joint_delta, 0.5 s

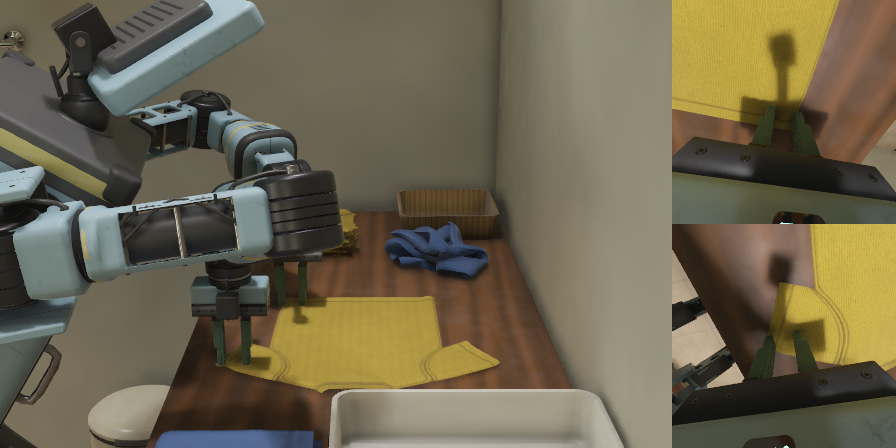R joints 131 7 -107 121 -91 72 31, 325 15 14, 0 0 -100, 99 -15 0, 26. L joints 125 56 -104 124 84 -79 -30, 429 239 14, 1 -1 -100, -99 15 -1, 25. Torso joints 325. Base. Camera 329 -1363 649, 11 95 -30, 99 -12 -2

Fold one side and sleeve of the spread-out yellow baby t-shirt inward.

R498503498488502501484486 L497491500483504499491487
